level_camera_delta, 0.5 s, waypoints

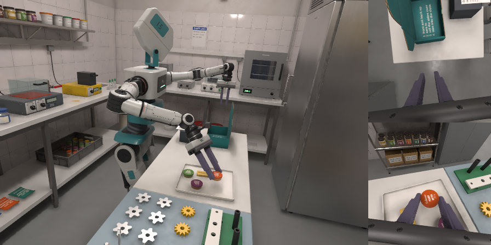R 169 504 822, 53 74 -41, -61 0 -79, 50. L 312 372 1552, -2 100 -9, -99 0 16, 27. Base. Camera 566, 2 33 95, 100 -7 0

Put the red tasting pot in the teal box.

R498477699500477501499 L500500500 B500500500
